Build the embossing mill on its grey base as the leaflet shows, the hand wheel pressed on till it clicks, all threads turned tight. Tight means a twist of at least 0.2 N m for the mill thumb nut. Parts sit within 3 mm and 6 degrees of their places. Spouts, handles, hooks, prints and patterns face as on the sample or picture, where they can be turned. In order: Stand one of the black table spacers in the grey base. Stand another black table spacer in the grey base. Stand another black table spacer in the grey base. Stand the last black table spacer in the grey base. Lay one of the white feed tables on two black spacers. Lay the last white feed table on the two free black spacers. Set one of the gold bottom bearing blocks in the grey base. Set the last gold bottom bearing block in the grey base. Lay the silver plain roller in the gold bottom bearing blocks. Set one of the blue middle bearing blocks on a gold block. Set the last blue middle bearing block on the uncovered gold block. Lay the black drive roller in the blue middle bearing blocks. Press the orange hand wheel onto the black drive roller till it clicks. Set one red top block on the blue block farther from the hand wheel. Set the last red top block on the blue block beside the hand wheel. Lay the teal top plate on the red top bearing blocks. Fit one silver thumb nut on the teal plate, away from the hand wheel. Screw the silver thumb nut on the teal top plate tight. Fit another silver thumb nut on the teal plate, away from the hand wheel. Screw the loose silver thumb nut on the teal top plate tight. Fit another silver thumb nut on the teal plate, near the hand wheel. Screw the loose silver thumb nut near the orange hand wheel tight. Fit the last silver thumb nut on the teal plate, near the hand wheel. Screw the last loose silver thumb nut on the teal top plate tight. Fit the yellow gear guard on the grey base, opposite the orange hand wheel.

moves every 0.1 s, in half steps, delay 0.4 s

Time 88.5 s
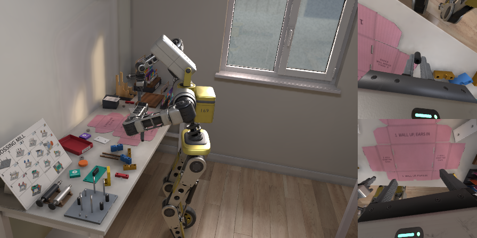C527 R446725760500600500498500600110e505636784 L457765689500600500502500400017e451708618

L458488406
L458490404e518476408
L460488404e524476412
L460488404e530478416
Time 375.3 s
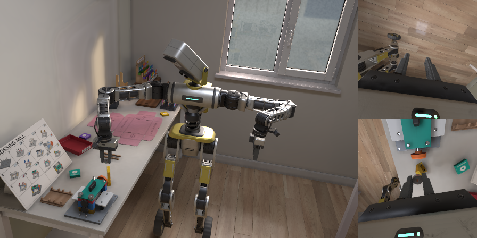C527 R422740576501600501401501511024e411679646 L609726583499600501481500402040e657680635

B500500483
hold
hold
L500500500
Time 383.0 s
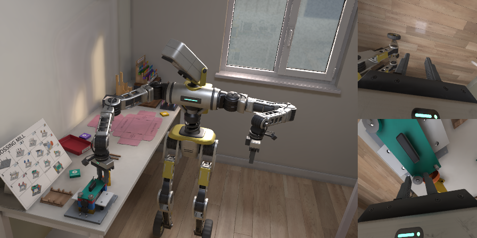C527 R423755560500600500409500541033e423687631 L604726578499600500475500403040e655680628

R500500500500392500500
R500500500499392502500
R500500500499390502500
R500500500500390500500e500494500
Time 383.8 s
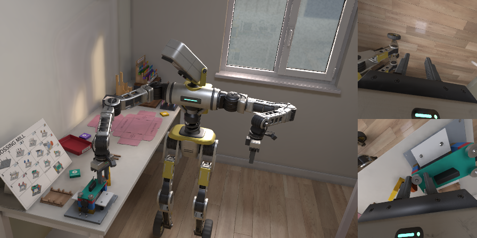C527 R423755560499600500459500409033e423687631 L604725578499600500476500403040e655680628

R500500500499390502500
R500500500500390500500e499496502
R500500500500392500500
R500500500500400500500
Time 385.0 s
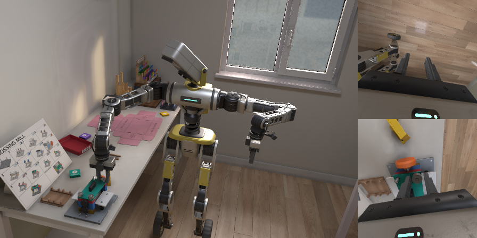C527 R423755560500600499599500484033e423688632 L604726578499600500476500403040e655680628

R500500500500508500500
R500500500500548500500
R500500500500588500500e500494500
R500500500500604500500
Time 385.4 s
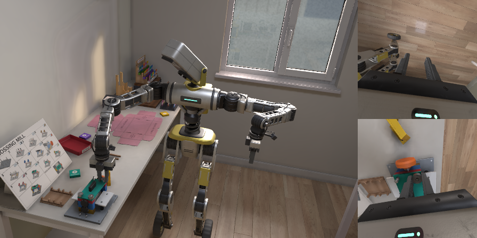C527 R423755560500600499599500484023e423688632 L604726578499600500475500403040e655680628

R501500498501608498500
R501500498500610497500
R503500500498608499500e498496499
R504500498498608499500
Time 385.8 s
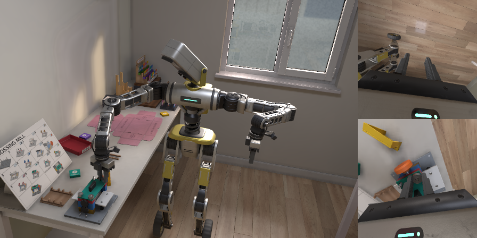C527 R423755560499600499576500435023e423687632 L604726578499600500475500403040e655680628

R502500497498610499500
R502500497498610499500
R504500495498608499500e502496497
R504500495497608498500
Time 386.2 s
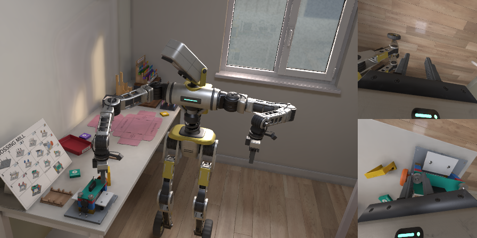C527 R423755561499600500503500400023e423687632 L604726578499600500475500403040e655680628

R502500494497608498500
R502500494498608499500
R502500494498610499500e501494498
R500500493498610499500
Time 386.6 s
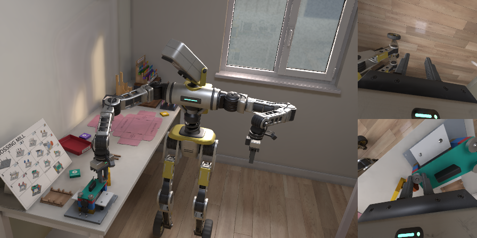C527 R423755561499600500435500424023e423687632 L604725578499600500475500403040e655680628

R500500493498608499500
R500500493496610499500
R499500492497610500500
R499502492498608499500e503496500
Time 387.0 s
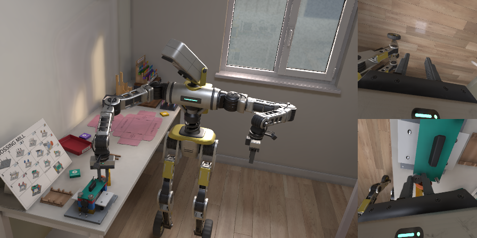C527 R423755561500600500400500507023e423686632 L604725578499600500475500403040e655680628

R497502493497608500500
R497502493497610500500
R496502495497610500500
R496502495497610500500e499496502
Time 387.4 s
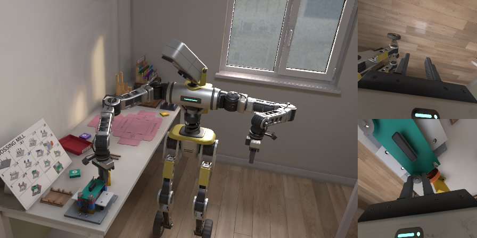C527 R423755561500600500437500578023e423687631 L604726578499600500476500403040e655680628

R496502495497610500500
R496502495497610500500
R497502498497608500500
R497502498497608500500e498494499
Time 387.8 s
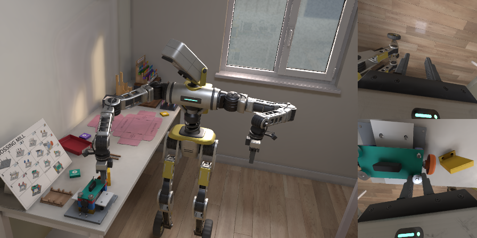C527 R423755560500600500516500599023e423687631 L604726578499600500476500403040e655680628

R497502498498602499510
R498502499498564499500
R498500499499522502500
hold
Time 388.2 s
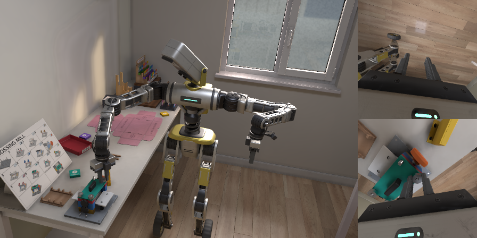C527 R423755560500600500583500555023e423686631 L604725578499600500476500403040e655680628

R500500500500492500500
R500502500500454500500
R500500500500412500500
R500498500500394500500
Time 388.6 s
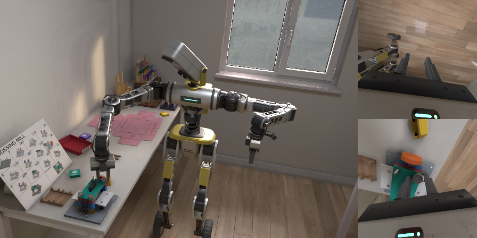C527 R423755560500600499596501529033e423686631 L604726578499600500475500403040e655680628

R500500500499392502500e498496499
R499502502500392503500
R500498500502390501500
R500500500500390500500
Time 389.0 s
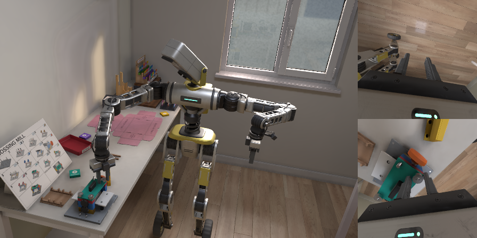C527 R423755560500600499566501575033e423687632 L604726578499600500475500403040e655680628

R500500500500392500500e500498500
R500500500499392502500
R501500498499390502500
R500502500502390501500
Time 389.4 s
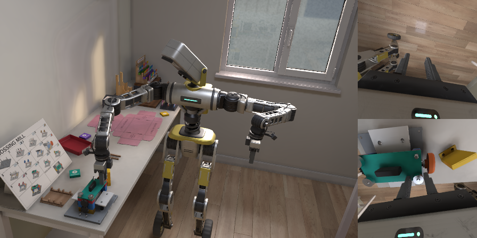C527 R423755560500600499489501599033e423687632 L604726578499600500476500403040e655680628

R500500500502392501500e503496500
R500500500499392502500
R500498500499392502500
R499500502502392501500
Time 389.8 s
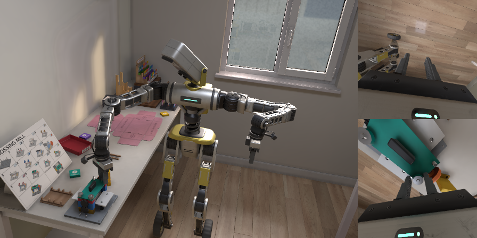C527 R423755560500600499419501558033e423687632 L604726578499600500475500403040e655680628

R500500500502390501500e502498497
R500500500500390500500
R500500500499392502500
R500500500499392502500
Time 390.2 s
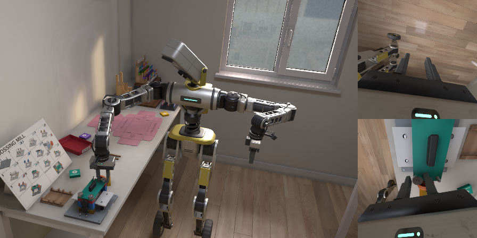C527 R423755560500600499402500480033e423687632 L604726578499600500475500403040e655680628

R500500500500390500500e501498498
R500500500502390501500
R500500500499392502500
R500502500499392502500
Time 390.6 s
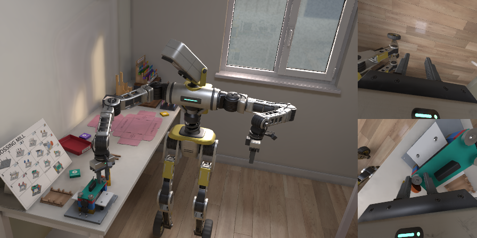C527 R423755560500600499449499414033e423688632 L604726578499600500476500403040e655680628

R500500500499392502500e498496499
R500500500502392501500
R500500500502390501500
R500500500500390500500
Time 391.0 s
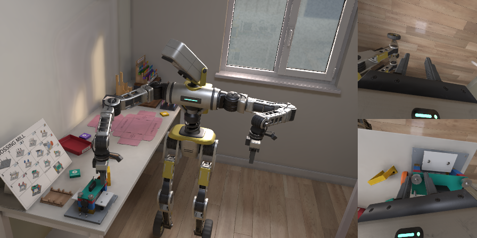C527 R423755560500600499529499404033e423688632 L604726578499600500475500403040e655680628

R500500500499398502500e498496499
R500500500499438502500
R500500500500480500500
hold
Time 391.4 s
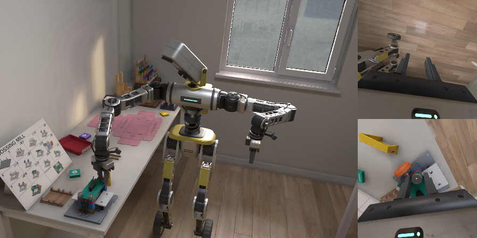C527 R423755560500600499590500457033e423688631 L604726578499600500476500403040e655680628

R500500500500500500500
R500500500500500500480
hold
hold
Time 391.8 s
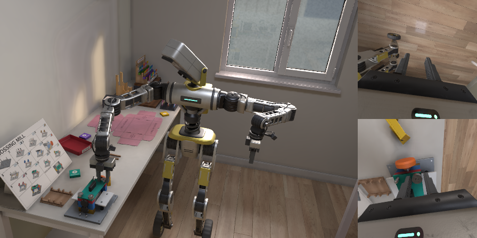C527 R423755560500600499599500484033e423687632 L604726578499600500475500403040e655680628

hold
R500500500500508500500
R500500500500546500500
R500500500498586499500
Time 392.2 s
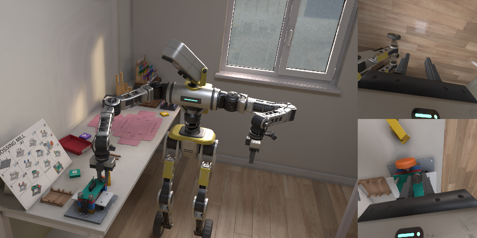C527 R423755560500600499599500484024e423687632 L604726578499600500475500403040e655680628

R501500498498606499500
R501500498498608499500e500496500
R501500498498608499500
R501500498498610499500
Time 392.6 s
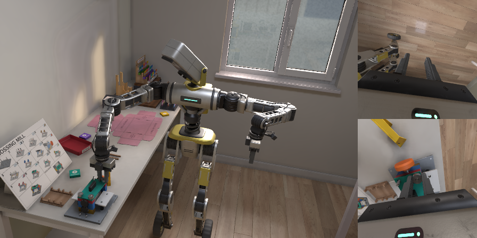C527 R423755560499600499587500452023e423688632 L604726578499600500475500403040e655680628

R502500497498610499500
R502500497498608499500e501496498
R502500497497608500500
R502500497497610500500
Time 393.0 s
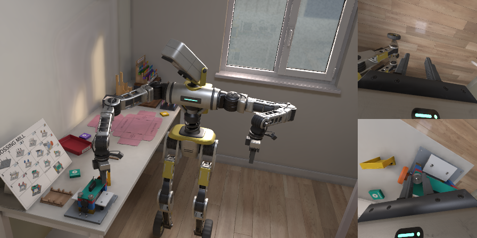C527 R423755560499600500523500403023e423687632 L604726578499600500475500403040e655680628

R502500494496608499500
R502500494496608499500e500496497
R502500494497610500500
R502500494497610500500
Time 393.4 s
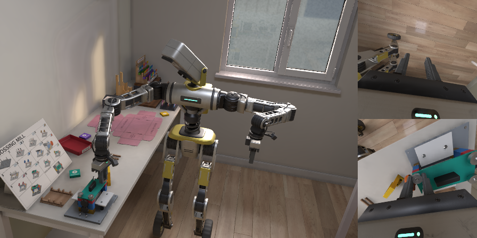C527 R423755561499600501443500418023e423687631 L604726578499600500475500403040e655680628

R500500493497608500500
R500500493497608500500e501496498
R500500493496608502500
R497500493496610502500
